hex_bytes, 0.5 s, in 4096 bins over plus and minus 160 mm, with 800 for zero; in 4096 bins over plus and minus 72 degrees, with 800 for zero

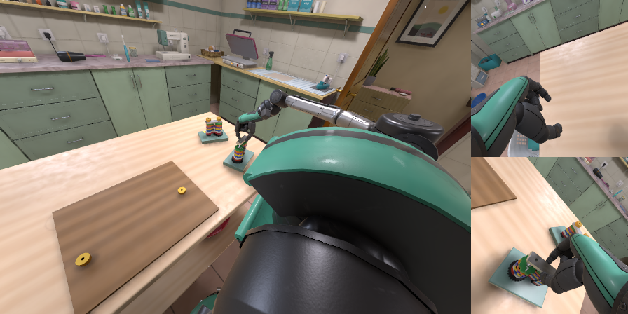R 78 367 581, 0 100 0, -90 0 43, 8, tips 16 31 124, 15 64 125, 7 44 64, -10 43 57, -22 41 52. L -575 294 -112, 12 97 22, 87 0 -49, 31, tips 15 -15 124, 15 -79 125, 6 -44 74, -10 -40 66, -21 -39 60. Base. Head -61 36. Camera 1294, 8 63 77, 99 -12 0

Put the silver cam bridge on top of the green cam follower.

80F7F781B800800800FFF800800800800800800800800800800800800800800800800800800800800800ACC800800800800800800800800800800800800800800800800800800800800
